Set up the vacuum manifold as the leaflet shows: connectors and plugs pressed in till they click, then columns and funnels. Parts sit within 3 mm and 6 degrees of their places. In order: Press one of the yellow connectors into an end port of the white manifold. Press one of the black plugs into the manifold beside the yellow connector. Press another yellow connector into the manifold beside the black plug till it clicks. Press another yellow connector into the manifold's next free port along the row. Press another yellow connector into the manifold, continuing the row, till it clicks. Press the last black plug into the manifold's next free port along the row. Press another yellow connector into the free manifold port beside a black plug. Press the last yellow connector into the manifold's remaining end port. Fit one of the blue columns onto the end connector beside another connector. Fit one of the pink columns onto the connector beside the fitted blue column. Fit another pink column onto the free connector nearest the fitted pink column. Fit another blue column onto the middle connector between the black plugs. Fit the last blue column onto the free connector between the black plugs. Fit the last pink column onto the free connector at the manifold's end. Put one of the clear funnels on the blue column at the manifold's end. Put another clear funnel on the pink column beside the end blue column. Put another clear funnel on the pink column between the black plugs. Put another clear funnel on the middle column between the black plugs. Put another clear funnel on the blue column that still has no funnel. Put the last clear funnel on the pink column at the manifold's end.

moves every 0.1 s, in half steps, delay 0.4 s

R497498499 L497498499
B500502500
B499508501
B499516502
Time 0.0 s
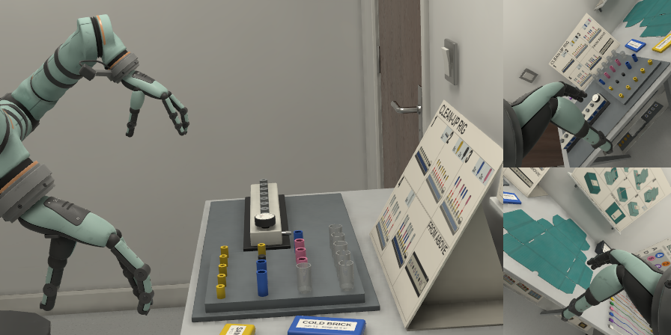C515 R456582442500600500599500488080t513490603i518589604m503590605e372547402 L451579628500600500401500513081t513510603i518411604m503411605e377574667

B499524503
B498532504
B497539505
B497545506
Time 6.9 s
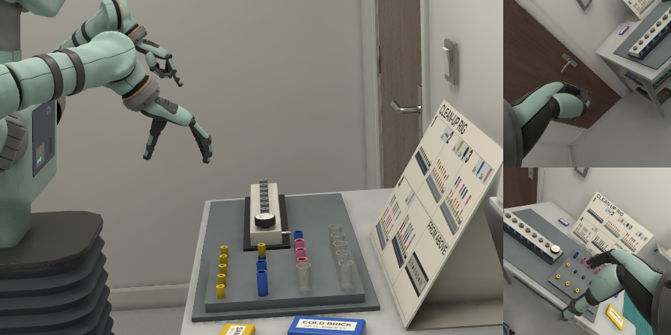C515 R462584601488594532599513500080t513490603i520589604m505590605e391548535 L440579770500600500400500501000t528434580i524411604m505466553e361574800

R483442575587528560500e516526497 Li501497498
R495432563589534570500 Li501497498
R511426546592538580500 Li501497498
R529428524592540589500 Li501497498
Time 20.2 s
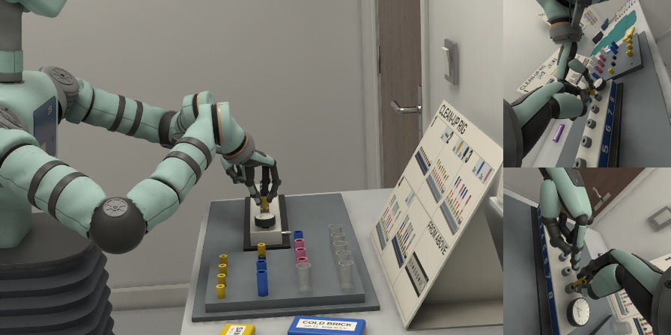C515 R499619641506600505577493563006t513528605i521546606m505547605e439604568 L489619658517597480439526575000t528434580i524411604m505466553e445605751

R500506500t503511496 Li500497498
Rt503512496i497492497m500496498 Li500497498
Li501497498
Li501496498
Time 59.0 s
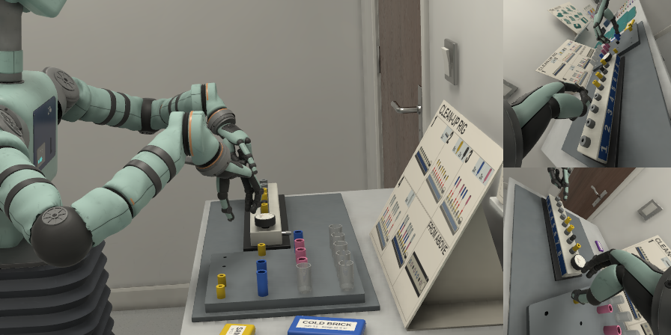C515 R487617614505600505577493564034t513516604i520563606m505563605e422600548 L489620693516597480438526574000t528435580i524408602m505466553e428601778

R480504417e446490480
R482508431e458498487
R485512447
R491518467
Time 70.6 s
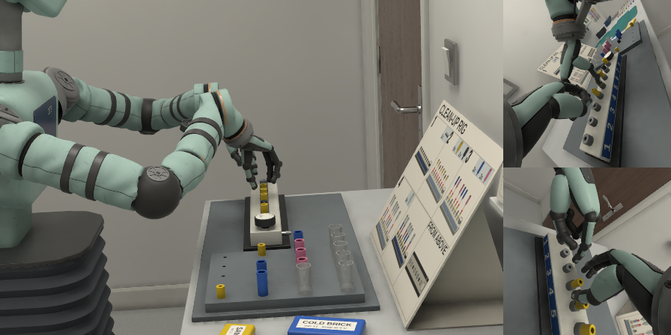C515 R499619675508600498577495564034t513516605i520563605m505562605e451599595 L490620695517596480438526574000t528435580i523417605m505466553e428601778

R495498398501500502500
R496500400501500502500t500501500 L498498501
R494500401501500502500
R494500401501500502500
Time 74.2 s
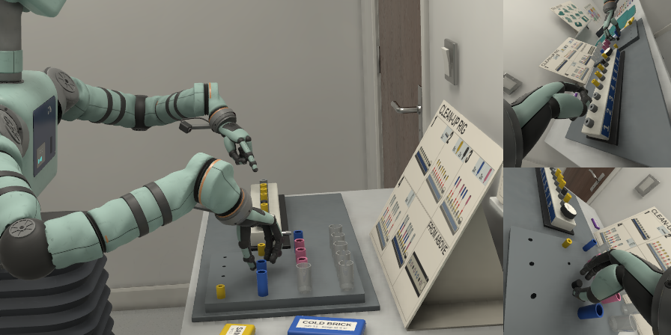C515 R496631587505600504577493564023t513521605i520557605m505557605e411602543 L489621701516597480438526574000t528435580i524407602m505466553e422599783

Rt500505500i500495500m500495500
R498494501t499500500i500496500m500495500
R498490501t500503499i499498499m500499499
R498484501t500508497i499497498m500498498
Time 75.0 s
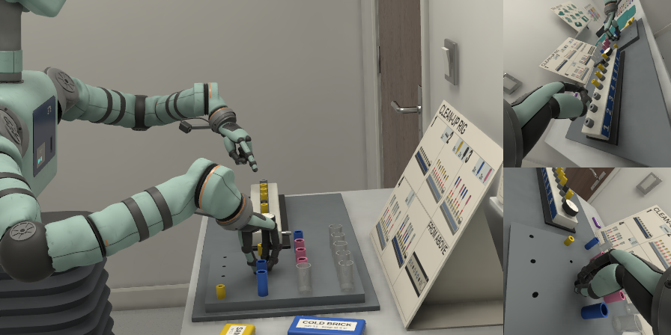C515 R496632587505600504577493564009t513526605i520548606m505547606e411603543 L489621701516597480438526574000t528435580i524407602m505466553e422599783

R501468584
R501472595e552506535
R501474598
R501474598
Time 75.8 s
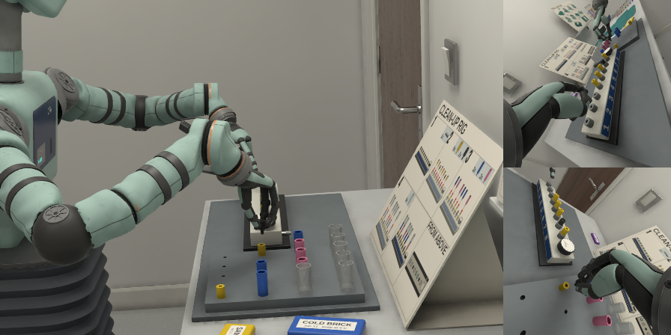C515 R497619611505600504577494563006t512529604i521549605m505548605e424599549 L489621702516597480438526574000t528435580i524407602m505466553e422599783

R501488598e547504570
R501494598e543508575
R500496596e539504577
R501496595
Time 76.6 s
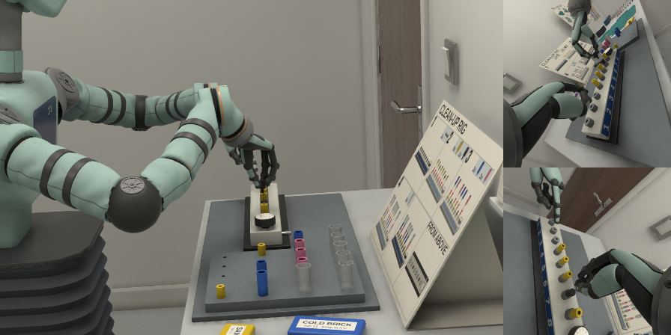C515 R498614654505600504577494563006t512529604i521549605m505548605e446597576 L489621702516597480438526574000t528435580i524407602m505466553e422599783

R499504554
R499510534
R498514519
R498512505
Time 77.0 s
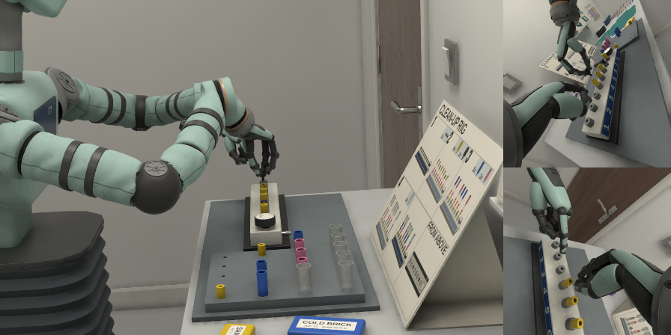C515 R499614675505600504577494564006t513530605i521549605m505548605e452595594 L489621702516597480438526574000t528435580i524407602m505466553e422599783

R498508501
hold
hold
hold
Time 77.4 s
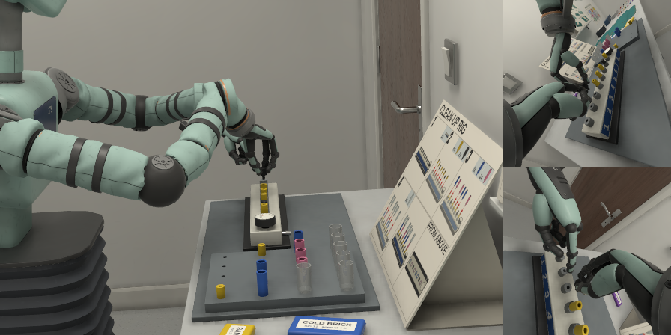C515 R499616684505600504577494563006t513530605i521549605m505548605e453596601 L489621702516597480438526574000t528435580i524407602m505466553e422599783

hold
hold
R497496495
R497496493t501511496i498493498
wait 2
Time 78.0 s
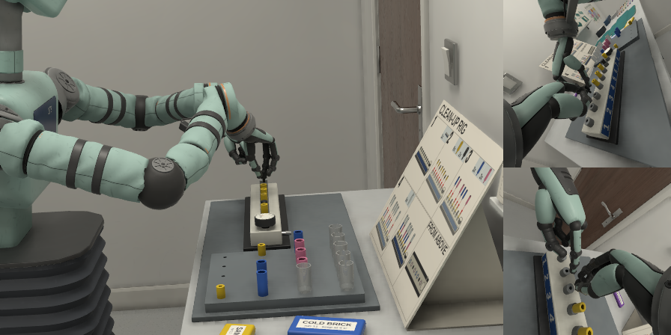C515 R499618685505600504577493564006t513530605i521549605m505548605e453597602 L489621702516597480438526574000t528435580i524407602m505466553e422599783

hold
hold
hold
hold
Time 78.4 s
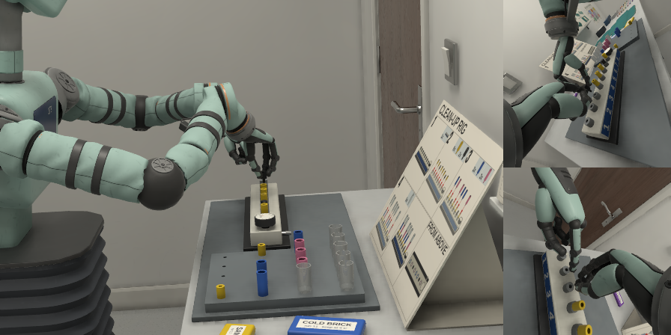C515 R499618684505600504577493564006t513530604i520549606m505548605e453597601 L489621702516597480438526574000t528435580i524407602m505466553e422599783

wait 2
R497502499
R496508500
R495510498
R496508497
R498506496
R497504499
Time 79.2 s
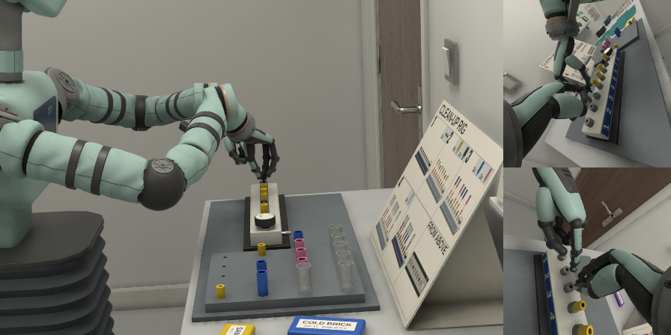C515 R499618684505600504577493564006t513530604i520549606m505548605e453597601 L489621702516597480438526574000t528435580i524407602m505466553e422599783

R497504499
R498504496
R498506496
R498506496
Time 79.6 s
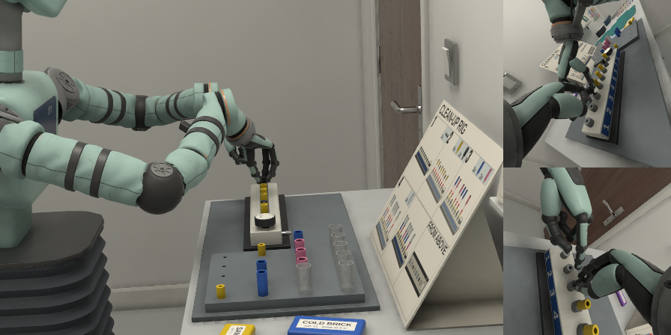C515 R499621684505600504577493563006t513530604i520549606m505548605e452599601 L489621702516597480438526574000t528435580i524407602m505466553e422599783

Rt501510497
hold
hold
L507500488
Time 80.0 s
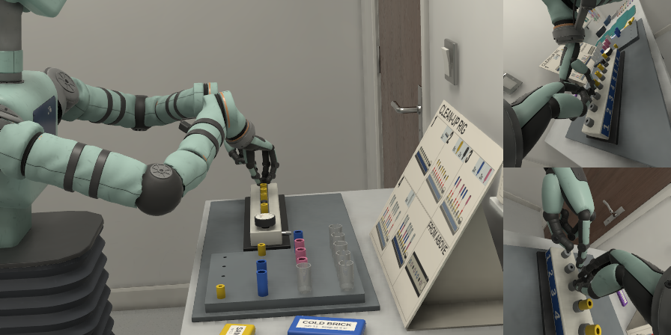C515 R499622684506600504577493564006t513530604i520549606m505548605e452599601 L489621702516597480438526574000t528435580i524407602m505466553e422599783

R501504497 L515502477
L516504474
L515506477
L510514488
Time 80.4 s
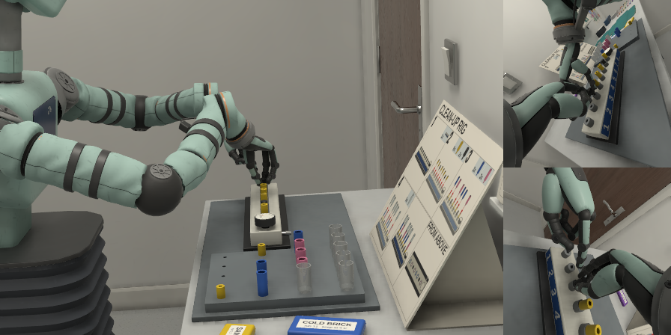C515 R499622684506600504577493564006t513530604i520549606m505547605e452599601 L489621702516597480438526574000t528435580i524407602m505466553e422599783

L501522497
R499506498 L495528504i500501500
R497506499 L493536508
R497506499 L493542508
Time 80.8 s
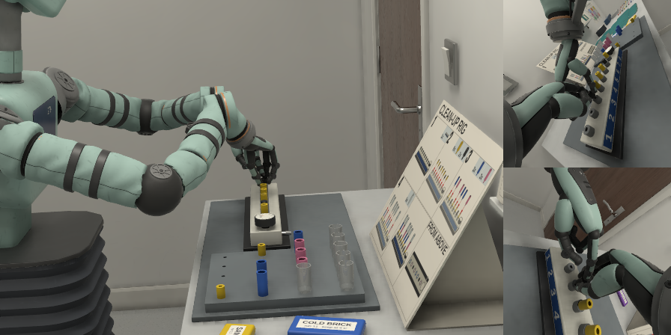C515 R499622684505600504577493564006t513530604i520549606m505547605e452599601 L493623697516597480438526574000t528435580i524407602m505466553e427601779

L493548508i499508504
R498506501 L493548508
L496546506i498520511
R500506500 L499538503i498527516
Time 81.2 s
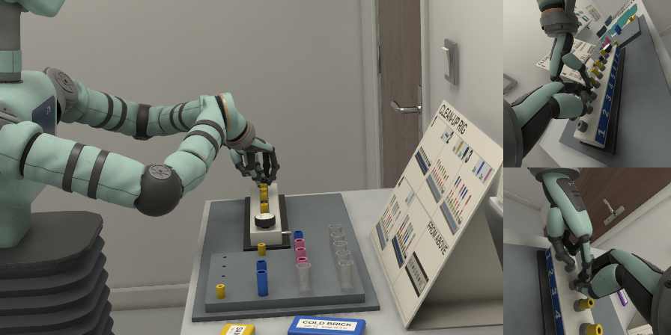C515 R499623684506600504577493564006t512530604i520548606m505548605e452600601 L492627698518596477439529574000t528435580i526395596m505466553e424605779

R500502500 Li497531518
Li497535520
Li497539520
Rt502507498i499495498m500496498 L503520496i497541520
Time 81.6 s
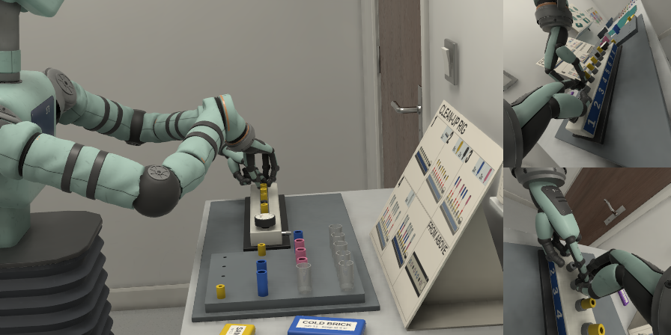C515 R499624684506600504577493563006t511530604i520548605m504548605e451600601 L491632700520595475439532573000t528435580i526382585m505466553e420608780

R501500497t501502499i500498499m500499499 L508502489i496548520
R503498496t500499500i500501500m500501500 L513484480i495547519
Rt500499500i500501500m500501500 L515474477i495546514
Rt500498500i499502500m500502500 L512470483i495540508
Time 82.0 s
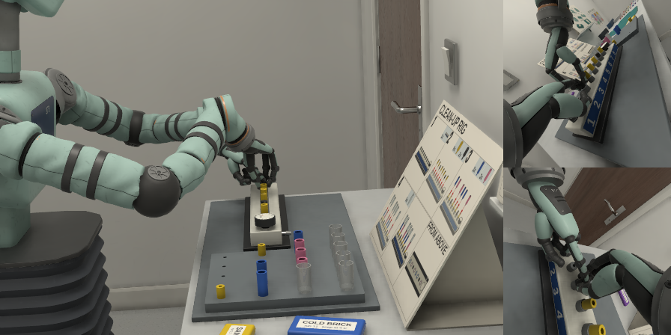C515 R499624684506600504577493564006t512530604i520548606m504548605e451600601 L491632700520594474439533572000t528435580i526384586m505466553e419609780

Rt500498500i499502500m500503500 L502472495i496533503e524478490
Rt500494500i500506500m500506501 L492476506i496528500
Rt500490500i500512499m500511500 L486484511i498512500
R495492498t501490500m501510500 L484486517i502485500
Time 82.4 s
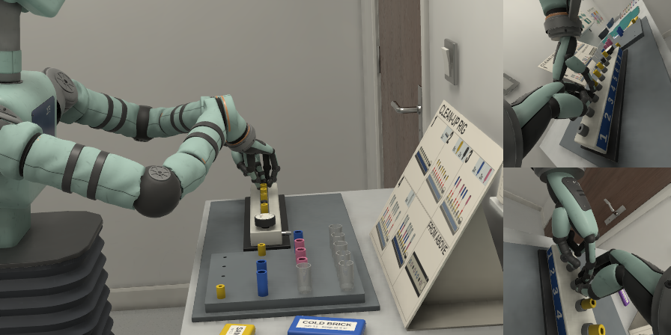C515 R499624684505600504577493564010t512528604i520551606m504550605e451600601 L494624695518596477439530573000t528435580i524417604m505466553e426604778

R496484497i500507500 L483488528i503478498
R497474495 L483488539i503480497
R493466477m500502500 L484492541i501489498
R489464454m500501500 L489494537i501491497
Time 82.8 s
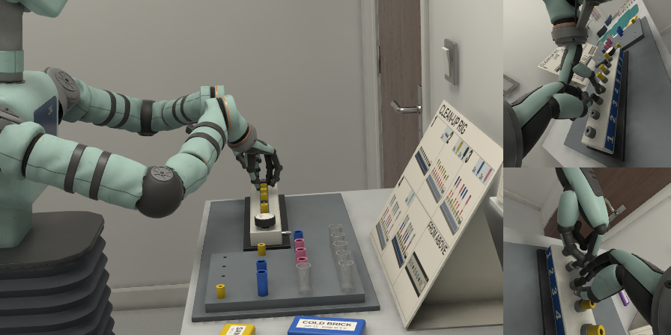C515 R499624684505600504577493564024t512521604i520558605m505557605e452600601 L493621697517596479438527574000t528437581i521435606m505466553e426602778

R487476426 L493496528
R484490408 L495496518
R483498401 L495496509
R481498400 L498498505i500499500
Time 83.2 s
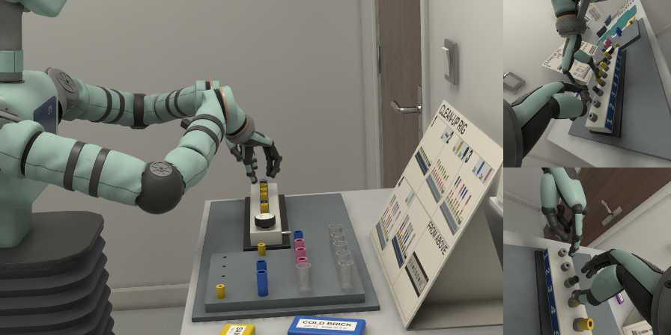C515 R499618681506600504577493564034t513516604i520563606m505562605e452598599 L490620706517596480438526574000t528435580i524413604m505466553e421598784

R481498400e462510421
R482500402
R482500402 L497496499
R482498400
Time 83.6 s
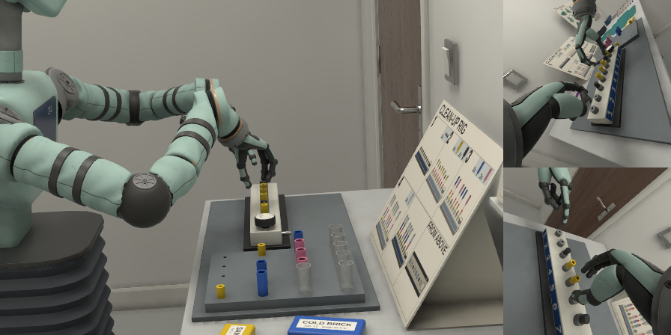C515 R495616661506600505577493563034t513516604i520563606m505563605e448598582 L489619710517597480438526574000t528435580i524408602m505466553e417596787

R482500400
R482502402
R482504402e435496443
R483504401
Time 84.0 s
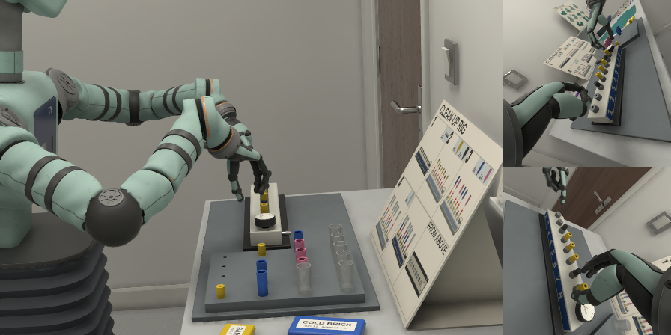C515 R492616639506600504577493563034t513516604i520563606m505563605e438599564 L489619710516597480438526574000t528435580i524407602m505466553e417596788

R482504404
R482506404
R482504404e433488462
R482504404e436490469
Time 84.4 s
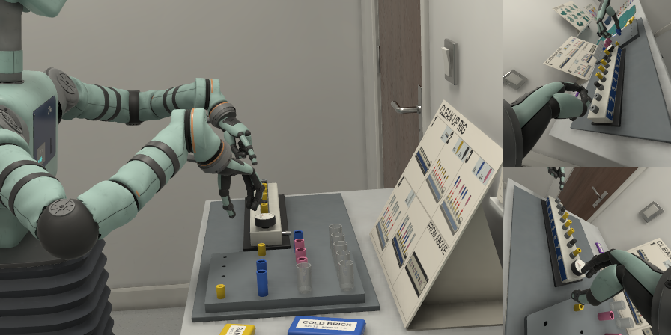C515 R488617617506600505577493564034t513516604i520563606m505563605e424597549 L489619710516597480438526574000t528435580i524407602m505466553e417596787

R482504404e441490475
R482504404
R483504410
R483504419
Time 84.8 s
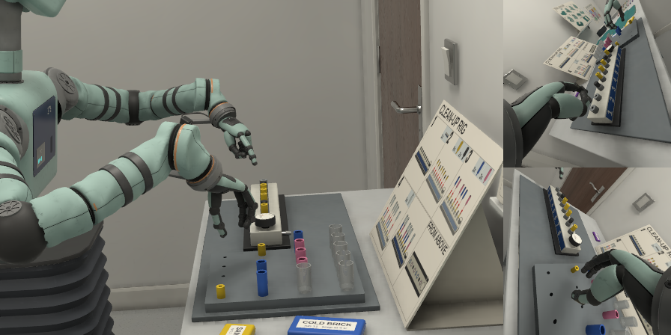C515 R484618596506600505577493564034t513516604i520563606m505563605e408594538 L489619710516597480438526574000t528435580i524407602m505466553e417596787

R486508434
R489512450
R493516468
R495518485
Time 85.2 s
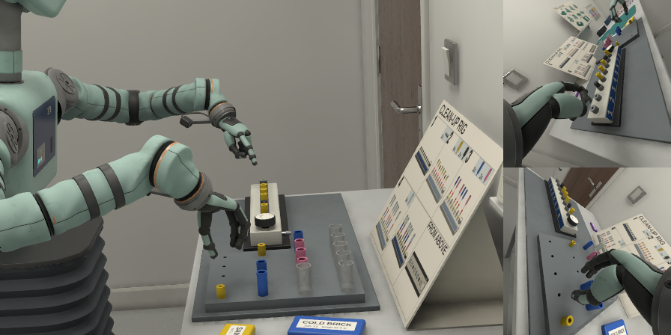C515 R481620575506600505577493564034t513516604i520563606m505563605e395591534 L489619710516597480438526574000t528435580i524407602m505466553e417596787

R497514495500500500500
R497506499
hold
hold
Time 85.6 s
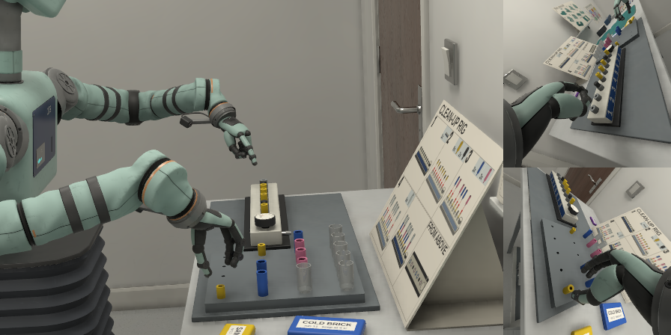C515 R479623565505600505577493564034t513516604i520563606m505563605e390592533 L489619710516597480438526574000t528435580i524407602m505466553e417596787

hold
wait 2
R499496503
R498496505
R497498504
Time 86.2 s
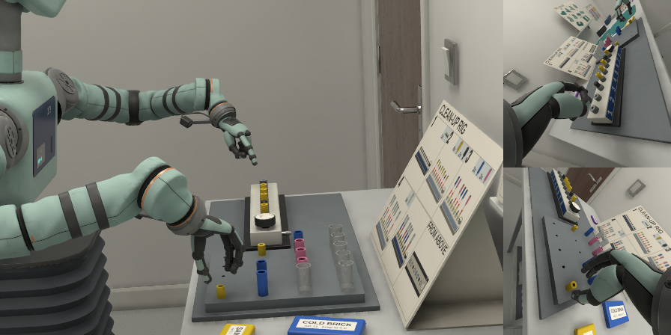C515 R479625564505600505577493564034t513516604i520563606m505563605e389593533 L489619710516597480438526574000t528435580i524407602m505466553e417596787

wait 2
R498506501t500503500i500496500m500497500
R498516501t500505500i500494500m500495500
R497520499i500494500
R497520499t500504500i500494500m500495500
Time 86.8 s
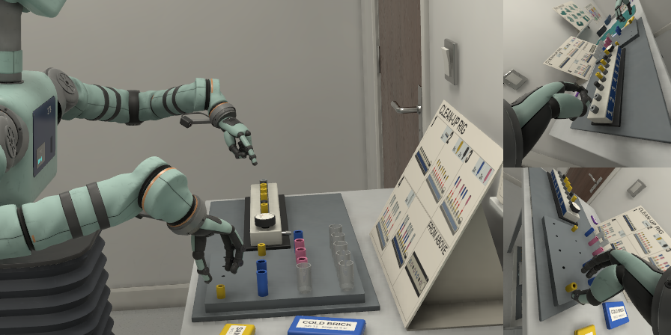C515 R479625565505600505577493564034t513516604i520563606m505563605e389593533 L489619710516597480438526574000t528435580i524407602m505466553e417596787

R496514502t500504500i500494500m500495500
R496510502t500504500i500494500m500495500
R498506501t500504500i500494500m500495500
Rt500504500i500494500m500495500
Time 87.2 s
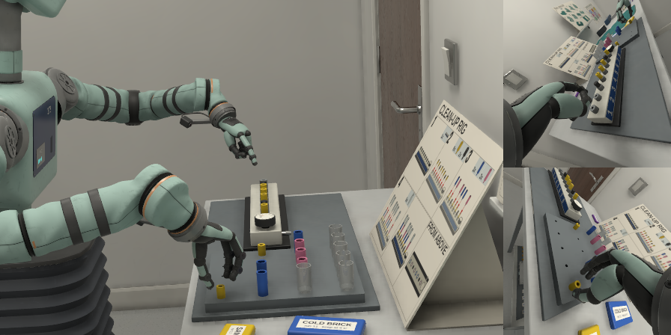C515 R479629565505600505577493564025t513520604i520557606m505558605e389596534 L489619710516597480438526574000t528435580i524407602m505466553e417596787

R498498501t500504500i500494500m500495500
Rt500504500i500493500m500495500
R498494501t499500500i500498499m500495500
R498490501t500499500m500495500
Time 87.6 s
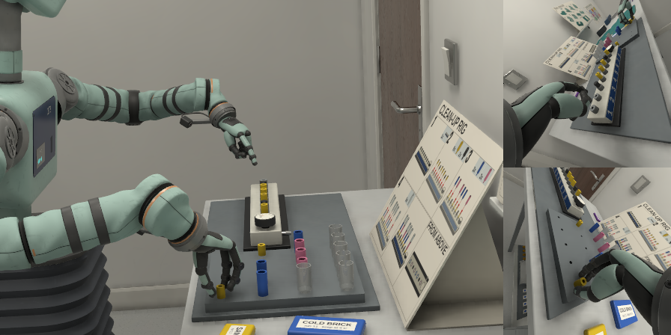C515 R479632565505600505577493564014t513524604i520550606m505552605e389597534 L489619710516597480438526574000t528435580i524407602m505466553e417596787

R498484501t500505499i499495498m500499499
R497474504t501511497i499494498m500499498
R500464518t501512497i499494499
R504456540m500497499
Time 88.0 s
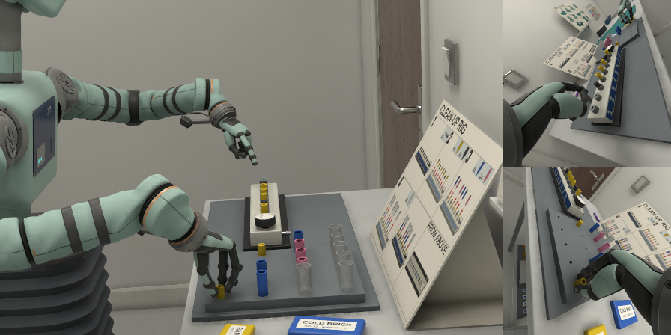C515 R479632565505600505577493564008t513526605i521546607m505548606e389597534 L489619710516597480438526574000t528435580i524407602m505466553e417596787

R509464569t502509498e533492504
R514478593i498493498m499496498e547504510
R515482604e557508517
R515484604t503510497m499495497e561510521
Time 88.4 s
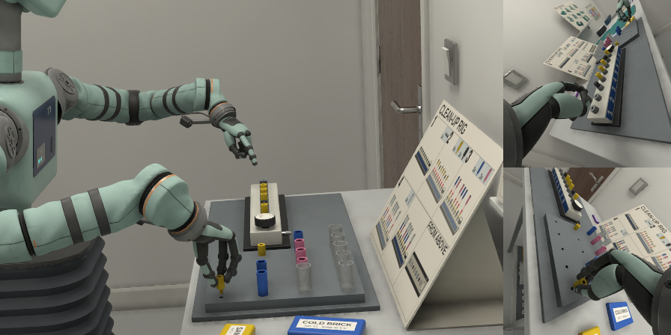C515 R479626568505600504577493564006t512527604i521545606m505548605e391593533 L489619710516597480438526574000t528435580i524407602m505466553e417596787

R513484605t503511496m500496498e569514529
R513484605t503512496i498493497e573518536
R515484604e576516543
R515484604e577514549
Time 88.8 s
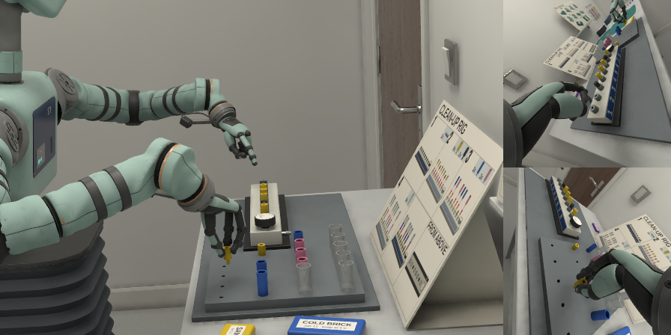C515 R482621585505600504577493563006t512527605i521545606m505547605e399593535 L489619710516597480438526574000t528435580i524407602m505466553e417596787

R513484605m500495498e578514556
R515484604e577510563
R514484602e573506569
R512484603e567504574
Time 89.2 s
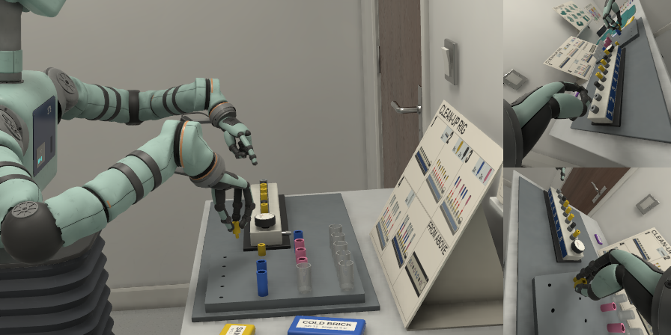C515 R486619608505600504577493563005t513528604i521544606m505547605e415596542 L489619710516597480438526574000t528435580i524407602m505466553e417596787

R514484602e563500579
R514484602e558498583
R514486602
R514490602
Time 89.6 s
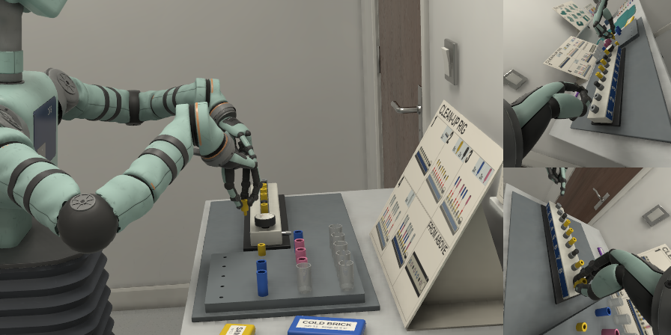C515 R490615635505600504577493564005t513528604i522544606m505547605e436597560 L489619710516597480438526574000t528435580i524407602m505466553e417596787

R514494602
R513496600
R513498596
R513500587
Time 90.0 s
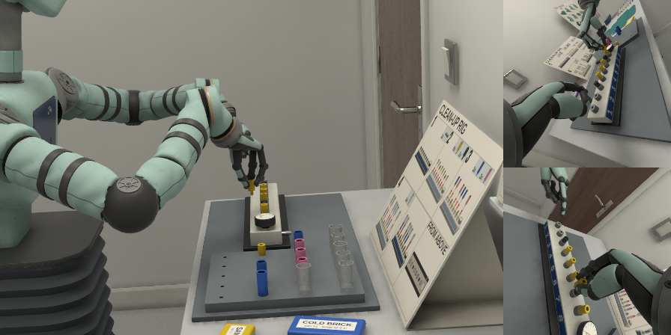C515 R493613655505600504577494564005t513528604i522544606m505547605e446596574 L489620710516597480438526574000t528435580i524407602m505466553e417596787

R511504573
R507506556
R505510538
R503512521
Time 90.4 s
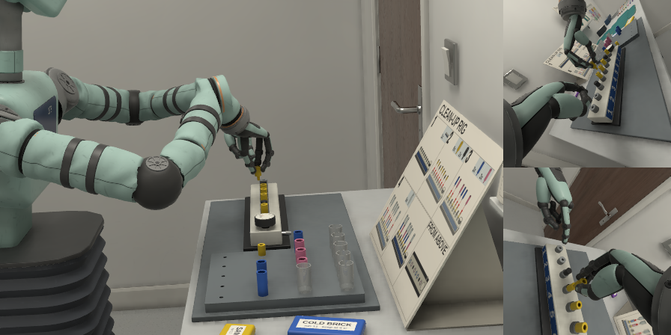C515 R497613681505600504577494564005t513528604i522544606m505547605e454593599 L489619711516597480438526574000t528435580i524407602m505466553e417596787

R500512509t503510497m500496498
R498508501t503508498i497494498m500497499
hold
hold
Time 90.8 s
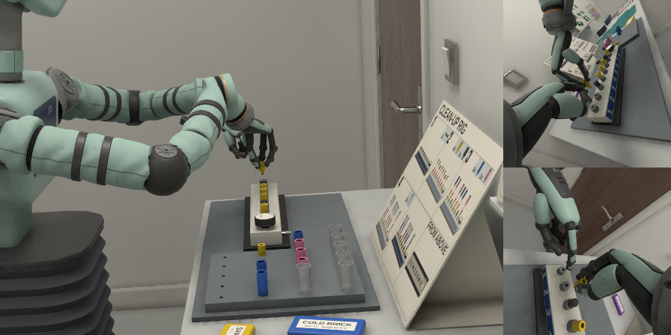C515 R499615692505600504577493564005t513528604i522544606m505547605e454593609 L489619711516597480438526574000t528435580i524407602m505466553e417596787

hold
hold
hold
R497496495
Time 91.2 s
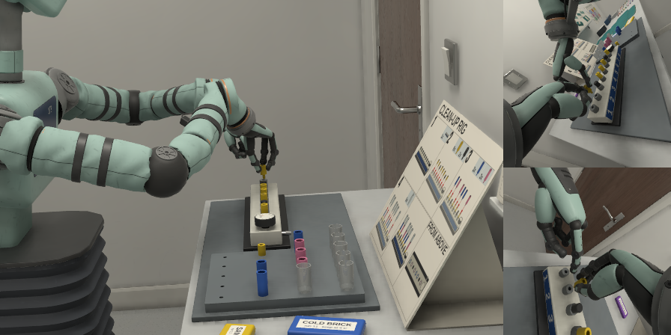C515 R500617693505600505577493564006t514527604i521545606m505547605e454594609 L489619710516597480438526574000t528435580i524407602m505466553e417596787

Rt501510497
hold
hold
hold
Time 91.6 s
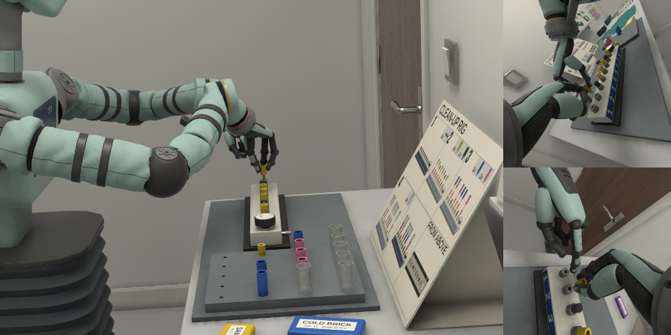C515 R500617693505600505577493564006t514527605i521545606m505547605e454594609 L489619711516597480438526574000t528435580i524407602m505466553e417596787

Rt500510497
Rm500496498
Rt500511497
Rt501511497
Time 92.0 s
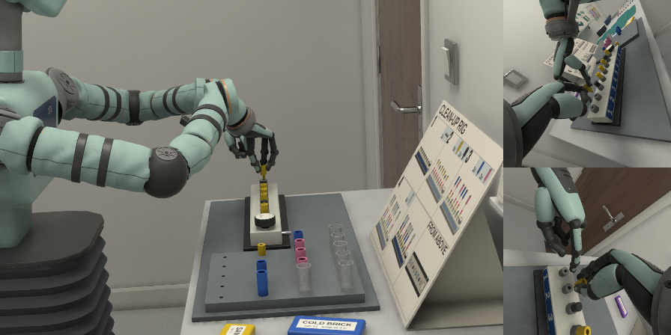C515 R500617693505600505577493564006t514527604i521545606m505547605e454594609 L489619711516597480438526574000t528435580i524407602m505466553e417596787

R496500497
R497504499504500503500
R497508499507500505500
R498508496507500505500
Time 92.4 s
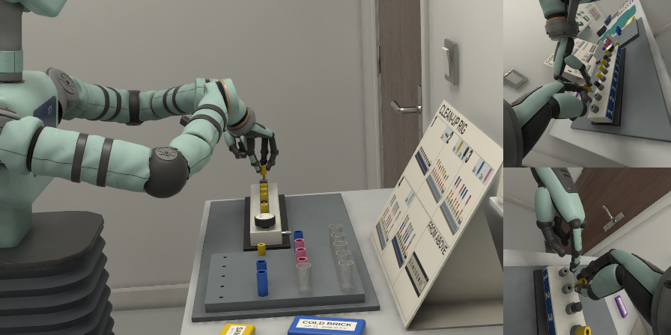C515 R500617693505600505577493564006t513528604i521545606m506547605e454594609 L489619711516597480438526574000t528435580i524407602m505466553e417596787

R498506496506500504500
R499504498
R497504499
R496506497
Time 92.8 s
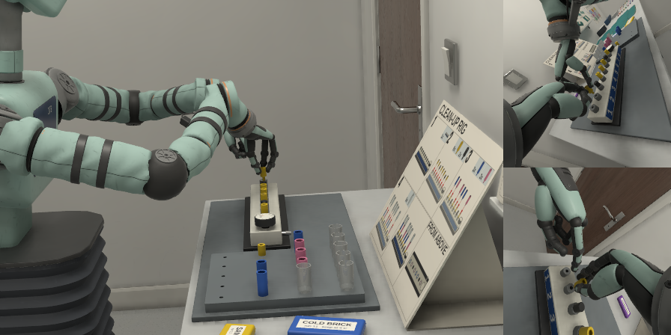C515 R499619693503600508577493563006t513528605i521545606m506547605e453596608 L489619711516597480438526574000t528435580i524407602m505466553e417596787

R498504496
R498504496t501512496i498493497
R498506496
hold
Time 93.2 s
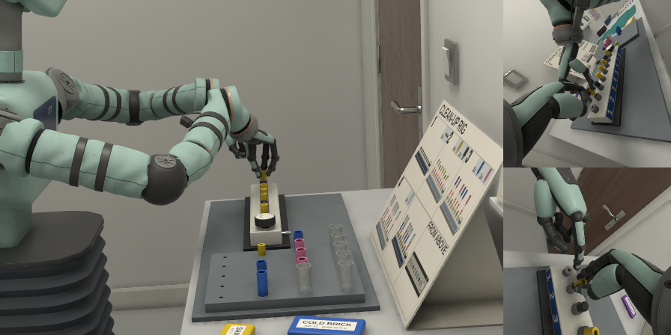C515 R499620693502600510577493563006t513528605i521545606m506547605e453597608 L489619710516597480438526574000t528435580i524407602m505466553e417596787

R499502498
hold
hold
L507500488
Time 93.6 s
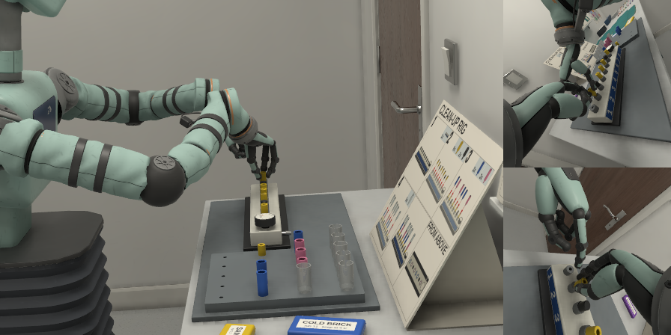C515 R499621693502599510577492563005t513528604i521545606m506547605e453597607 L489619711516597480438526574000t528435580i524407602m505466553e417596787

L515504477
L516506474
R497502499 L515506477
L509514487
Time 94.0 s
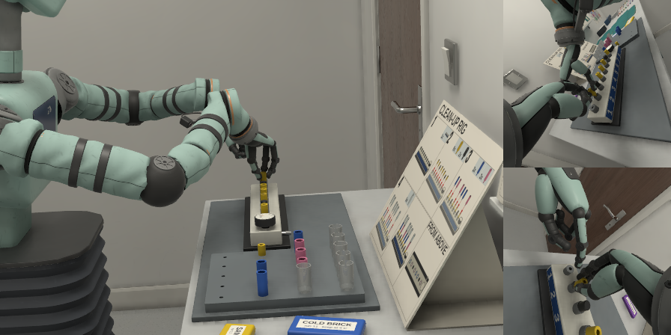C515 R499621693502600510577492563005t513528604i521545606m506547605e453597607 L489620710516597480438526574000t528435580i524407602m505466553e418597787

R497502499 L501522497
R497504499 L495528503
R497504499 L492534506i500503501
R498504501 L493540508i500504502
